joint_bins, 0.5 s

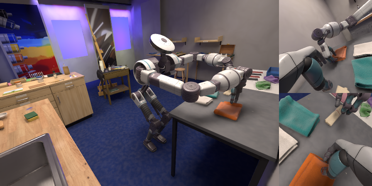R joints 116 1 -75 72 78 -96 -25, 742 195 845, 4 -51 -86, -6 86 -51, 23, tips 21 36 153, 30 79 155, 6 80 154. L joints 105 93 -70 112 138 -41 -57, 644 412 930, 26 -34 -90, -56 71 -43, 69, tips 21 -13 153, 30 -103 155, 5 -103 154. Torso joints 281. Base. Camera 989 -964 1407, -72 56 -41, 64 76 -8

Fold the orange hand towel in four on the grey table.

134 120 122 119 134 133 129 50 128 128 128 128 128 128 128 128 128 128 128 128 128 128 128 129 149 128 128 128 128 128 128 128 128 128 127 128 128 128
